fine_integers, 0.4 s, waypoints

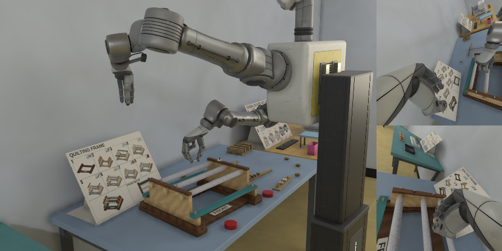R 473 147 241, 0 -1 -100, 60 80 -1, 13, tips 16 34 134, 26 63 136, 7 62 135, -11 47 60. L 534 430 530, 0 0 -100, -76 64 0, 28, tips 15 -28 134, 25 -73 135, 7 -73 135, -11 -73 131. Base. Camera -598 1245 739, 69 -69 -22, -71 -70 -3
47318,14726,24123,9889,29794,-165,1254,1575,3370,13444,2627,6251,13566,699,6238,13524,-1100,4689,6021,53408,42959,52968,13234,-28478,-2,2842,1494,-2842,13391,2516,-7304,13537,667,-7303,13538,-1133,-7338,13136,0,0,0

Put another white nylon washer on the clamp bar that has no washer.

45069,26379,22654,8369,30267,46,0,1684,4606,13111,2483,5522,13396,671,5711,13306,-1099,4628,6059,53404,42953,52970,13235,-28484,0,2847,1453,-2771,13456,2518,-7299,13539,666,-7295,13539,-1130,-7376,13131,-10,7,0
